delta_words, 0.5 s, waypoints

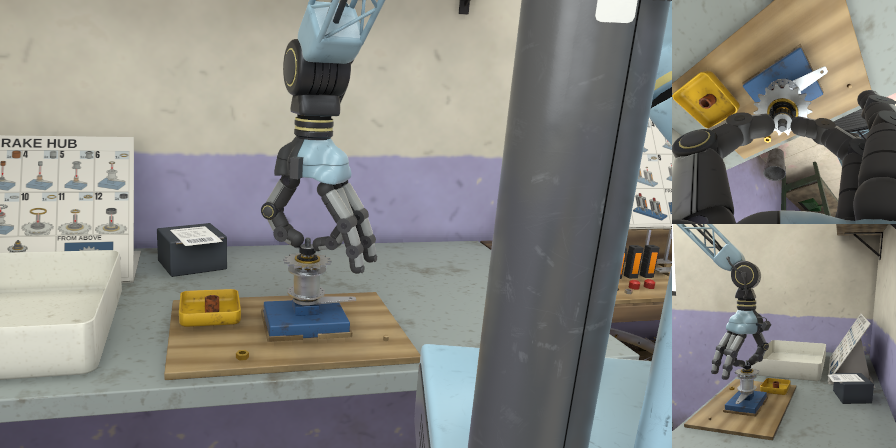R -30 301 926, -1 100 0, 93 1 -38, 17, tips 0 -23 159, 30 94 176, 0 18 161, -30 95 176. Camera 453, 1 27 96, 100 -4 0

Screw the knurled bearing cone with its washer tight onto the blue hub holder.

R near 1 cw 25 close 15t500508497i500500500m500488493r500500500
